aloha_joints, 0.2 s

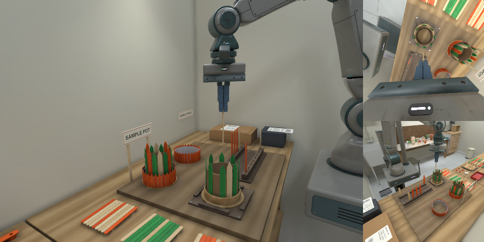R joints -8 9 34 107 -6 66 -79, 386 263 270, 0 -1 -100, 83 56 0, 1. Torso joints 480. Camera 110 801 363, 61 -76 -21, -78 -62 -4
[-0.145, 0.149, 0.598, 1.868, -0.104, 1.156, -1.385, 0.01, 0.480]

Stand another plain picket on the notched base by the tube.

[-0.233, 0.260, 0.633, 1.738, -0.170, 1.199, -1.351, 0.00, 0.480]
